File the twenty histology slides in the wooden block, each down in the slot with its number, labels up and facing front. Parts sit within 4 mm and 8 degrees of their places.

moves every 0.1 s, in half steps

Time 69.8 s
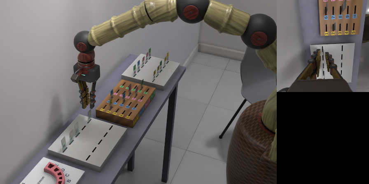C534 R460737572500600500592500461016e553622551

hold
hold
R502504500
R502514498
R502522498
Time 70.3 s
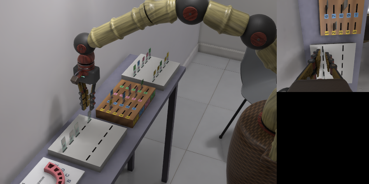C534 R459739572500600500592500461016e552624551

R502526500
R502520502
R504512501
hold
R504498499
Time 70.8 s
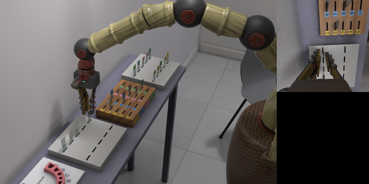C534 R459745572500600500592500461016e551626552

hold
hold
R504496499500500500484
hold
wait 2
R502496502
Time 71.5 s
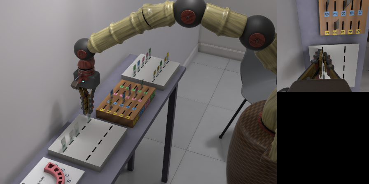C534 R459745572500600500592500461003e551626552

hold
hold
R504496499
hold
hold
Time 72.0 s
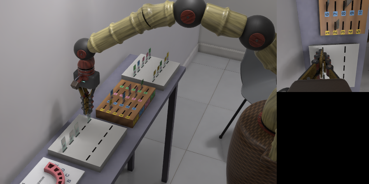C534 R459745572500600500592500461000e551626552

hold
R502488500
R502474500
R504448499
R504424501
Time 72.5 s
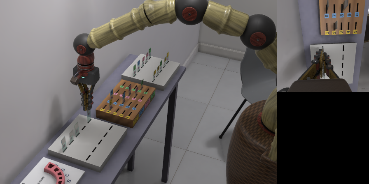C534 R459738572500600500592500461000e552624551

R504408501500498500500
R507410503500494500500
R514424508500478500500
R521446512500460498500
R530470517500444498500
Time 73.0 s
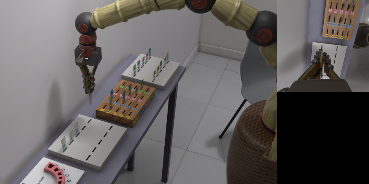C534 R462719573500600500598500482000e559613551

R535486522500432500500
R539496523500426500500
R539496523500422498500
R539494523500422498500
R539496523500422500500
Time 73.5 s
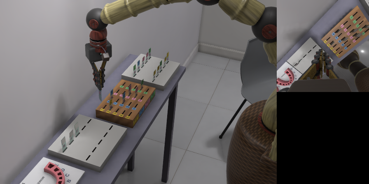C534 R472718580500600500586500551000e565608553

R539496523500422500500
R539496523500424498500
R539496523500424498500
R537496524500422500500
R539496523500422500500
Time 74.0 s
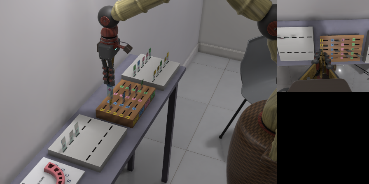C534 R481718586500600500530500595000e571603556

R539496523500422500500
R539496523500422500500
R539496523502422498500
R537496524502424498500
R539496523500424500500
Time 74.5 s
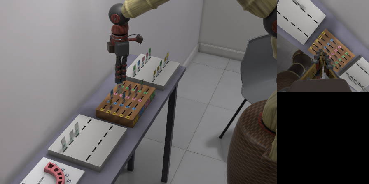C534 R491718592500600500459500591000e577599558

R539496523500422500500
R539500523500422500500
R535508522500428500500
R532522518500436498500
R523540514500454498500
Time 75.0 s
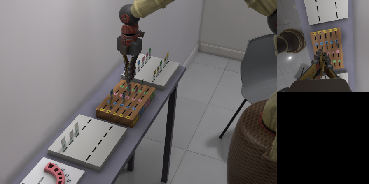C534 R500722598500600500412500547000e581597560

R514554508500472500500
R509556502500486502500
R506546499
R504526499
R504510499
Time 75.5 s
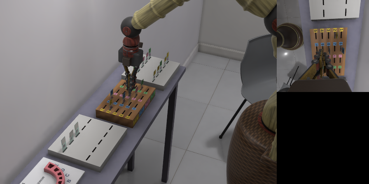C534 R501735599500600500408500539000e578602563

R504502499
hold
hold
hold
R504498501
R505502503
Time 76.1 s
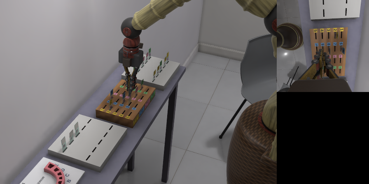C534 R501735599500600500408500539000e577602563

R505506503
R502508502
R502508500
R504506499
R504506499
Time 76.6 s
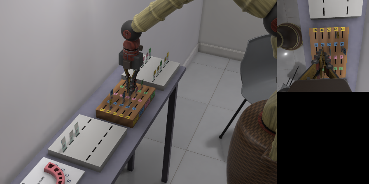C534 R501738599500600500408500539000e576604564

R504506499
R502508500
R502508500
R502506502
R504506501
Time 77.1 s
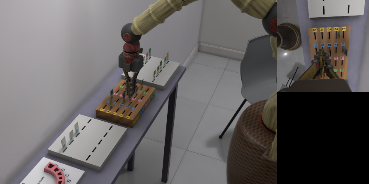C534 R501741599500600500408500539000e575605564

R504506499
R504508499
R502506500
R502506500
hold
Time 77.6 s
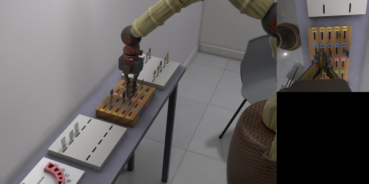C534 R501744599500600500408500539000e574607565

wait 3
R504500499
hold
hold
R502496500
hold
hold
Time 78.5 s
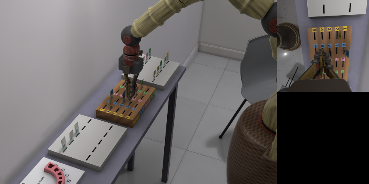C534 R501744599500600500408500539000e574607565

hold
R504496499500500502510
hold
hold
hold
hold
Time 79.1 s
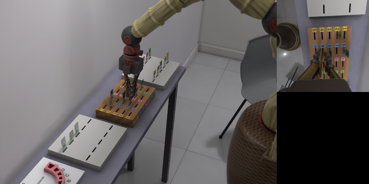C534 R501744599499600500408499539008e574606564

hold
hold
hold
R502494502
R502488502500500498500
R502474500
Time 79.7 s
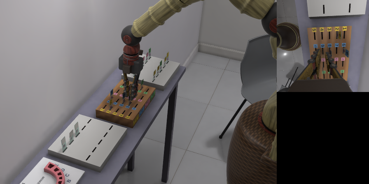C534 R501743599500600500408500539016e574606564

R499454496
R492446487
R474460470
R452482450
R430494432
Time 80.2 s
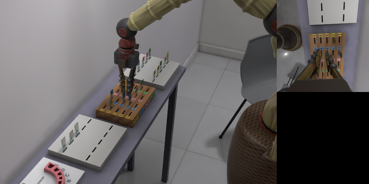C534 R495734593500600500408500539016e574604560

R418496420
R417498416
R419496416
R419494416
R417496416
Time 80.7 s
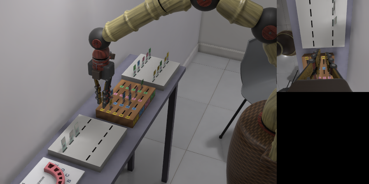C534 R471734570501600500408501539016e561613550

R417502416
R422506421
R437512435
R454514452
R477510474
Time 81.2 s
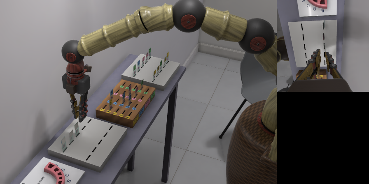C534 R452737551501600500408501539016e548627541

R492502491
hold
R504496499
hold
hold
